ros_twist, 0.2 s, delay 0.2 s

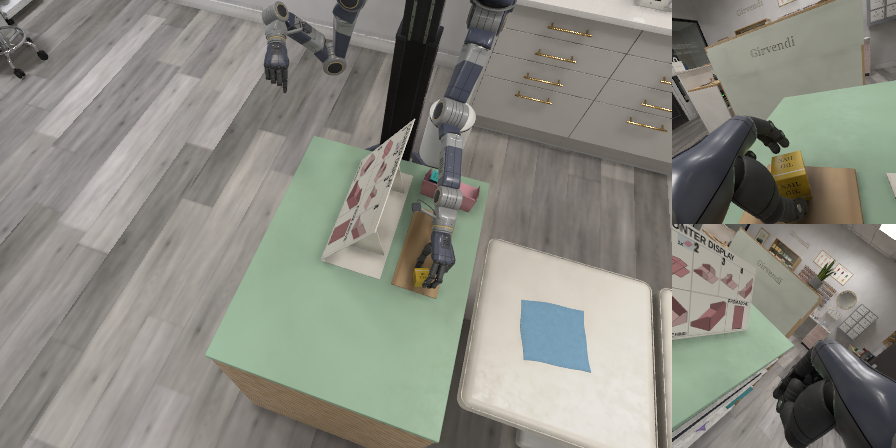R 364 -356 217, 39 16 -91, 84 35 42, 0, tips 21 44 81, 18 48 125, 6 43 74, -10 41 66, -23 39 60. L 785 242 43, 51 -22 -83, -81 -46 -37, 65, tips 15 -7 124, 24 -87 125, 7 -87 125, -10 -41 66, -22 -39 60. Base. Camera 1375 147 1209, -49 -15 -86, -32 95 2

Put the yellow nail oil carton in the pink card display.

right_twist: {linear: {x: 0.000, y: 0.000, z: 0.000}, angular: {x: 0.00, y: 0.00, z: 0.00}}
right_gripper: {position: 0.000}
right_thumb: {thumb_x: 0.000, thumb_y: 0.000, thumb_z: 0.000}
right_index: {index_x: 0.000, index_y: 0.000, index_z: 0.000}
right_middle: {middle_x: 0.000, middle_y: 0.000, middle_z: 0.000}
right_ring: {ring_x: 0.000, ring_y: 0.000, ring_z: 0.000}
right_little: {little_x: 0.000, little_y: 0.000, little_z: 0.000}
left_twist: {linear: {x: 0.000, y: 0.000, z: -0.002}, angular: {x: 0.00, y: 0.00, z: 0.00}}
left_gripper: {position: 0.056}
left_thumb: {thumb_x: 0.000, thumb_y: -0.041, thumb_z: 0.000}
left_index: {index_x: 0.000, index_y: 0.040, index_z: 0.000}
left_middle: {middle_x: 0.000, middle_y: 0.039, middle_z: 0.000}
left_ring: {ring_x: 0.000, ring_y: 0.000, ring_z: 0.000}
left_little: {little_x: 0.000, little_y: 0.000, little_z: 0.000}
cmd_vel: {linear: {x: 0.000, y: 0.000}, angular: {z: 0.00}}
